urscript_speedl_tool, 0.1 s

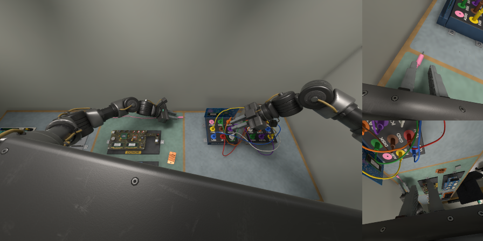R 245 545 288, -65 76 0, 0 0 -100, 21. L -39 712 440, 75 65 17, 23 0 -97, 24. Base. Head 12 60. Camera 759, 0 87 50, 100 0 0

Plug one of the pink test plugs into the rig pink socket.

speedl(in_tool([0.000, 0.000, 0.000, 0.00, 0.00, 0.00]), a=5) # right
rq_move(207) # right
speedl(in_tool([-0.005, -0.007, 0.095, 0.06, 0.00, -0.05]), a=5) # left
rq_move(200) # left
set_base([0.000, 0.000, 0.00])
set_head([0.00, 0.00])
